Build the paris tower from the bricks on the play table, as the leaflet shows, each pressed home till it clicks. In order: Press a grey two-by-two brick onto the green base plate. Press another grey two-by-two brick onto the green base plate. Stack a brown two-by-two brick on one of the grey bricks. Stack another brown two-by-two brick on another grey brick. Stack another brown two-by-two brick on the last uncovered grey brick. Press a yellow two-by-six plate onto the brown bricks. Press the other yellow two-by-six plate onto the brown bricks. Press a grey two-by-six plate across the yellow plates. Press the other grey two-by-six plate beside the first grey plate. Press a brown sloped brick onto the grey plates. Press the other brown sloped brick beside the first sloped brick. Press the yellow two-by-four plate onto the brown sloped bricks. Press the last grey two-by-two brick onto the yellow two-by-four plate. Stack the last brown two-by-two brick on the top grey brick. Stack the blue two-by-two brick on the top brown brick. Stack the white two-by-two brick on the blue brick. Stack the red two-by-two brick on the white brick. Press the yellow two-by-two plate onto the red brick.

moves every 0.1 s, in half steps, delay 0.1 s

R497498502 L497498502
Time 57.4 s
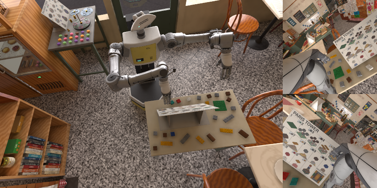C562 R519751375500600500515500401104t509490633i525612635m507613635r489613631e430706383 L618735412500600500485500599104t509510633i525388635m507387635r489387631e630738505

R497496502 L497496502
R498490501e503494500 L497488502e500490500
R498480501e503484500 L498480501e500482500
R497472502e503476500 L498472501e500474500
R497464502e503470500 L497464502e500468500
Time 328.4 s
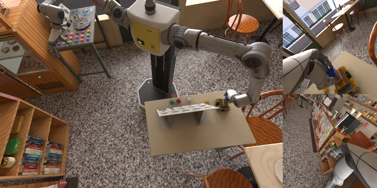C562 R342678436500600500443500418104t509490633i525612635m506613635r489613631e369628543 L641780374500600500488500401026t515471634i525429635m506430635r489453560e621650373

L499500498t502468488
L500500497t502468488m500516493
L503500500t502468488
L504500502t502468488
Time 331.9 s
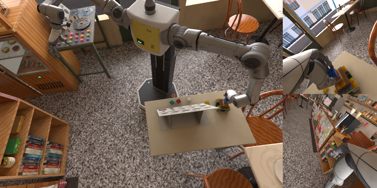C562 R342678436500600500443500418104t509490633i525612635m506613635r489613631e369628543 L641781374500600500488500401029t515474635i526429635m506429635r489453560e621651373

Lt500500499i500499500m500499500
L500498503i500499500m500499500
Lt500503500i500495500m500496500
Lt499504500m500496500
Lt500503500i500498500
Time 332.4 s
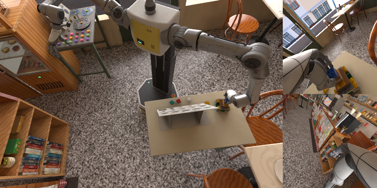C562 R342678436500600500443500418104t509490633i525612635m506613635r489613631e369628543 L641781374500600500488500401036t514476634i526424635m506425635r489453560e621651373

Lt500501500r500502504
L501488502i500499500m500498500r500501505
L501470502r500501506
L491456504500506500500i499498500r500501506
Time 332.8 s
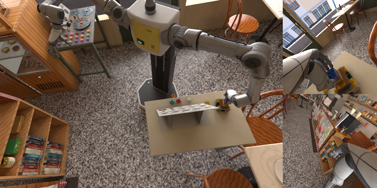C562 R343678436500600500443500418104t509490633i525612635m506613635r489613631e369628543 L641779374500600500488500401038t514477634i526423635m506422635r489454565e621649373

L474448509500512500500m501499500r500501505
L451454514500522500500r500502504
L431470522501530502500
L420486523501534502500r500501502
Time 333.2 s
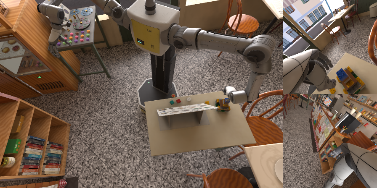C562 R342678436500600500443500418104t509490633i525612635m506613635r489613631e369628543 L631770377500600500473500404039t514477634i525422635m507422635r489456570e618638373

L415494524500536500500r500500501
L416498525502538499500
L416500525503536500500
L416500525503536500500
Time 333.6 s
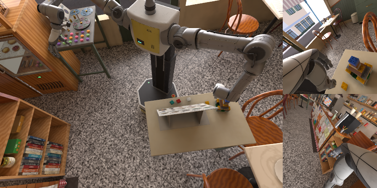C562 R342678436500600500443500418104t509490633i525612635m506613635r489613631e369628543 L613769382500600500447500415039t514477634i525422635m507421635r489457571e617638372

L415500524500536500500
L415502524500536500500
L415502524500536500500e494562472
L418506524500538500500e488578467
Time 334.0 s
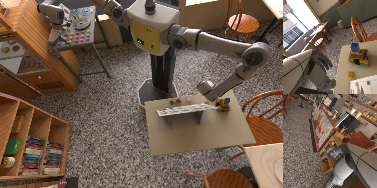C562 R342678436500600500443500418104t509490633i525612635m506613635r489613631e369628543 L595769387500600500426500433039t514477634i525422635m507421635r489456571e617649368

L417514523500538500500e488594467
L425530524502536499500
L436548521502536499500
L450564517500536500500
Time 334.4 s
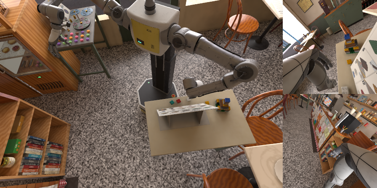C562 R342678436500600500443500418104t509490633i525612635m506613635r489613631e369628543 L578775392500600500410500456039t514477634i525422635m507421635r489456571e613672362

L467576512500536500500
L483578508500534500500
L496572505500530500500
L502560503499522498500
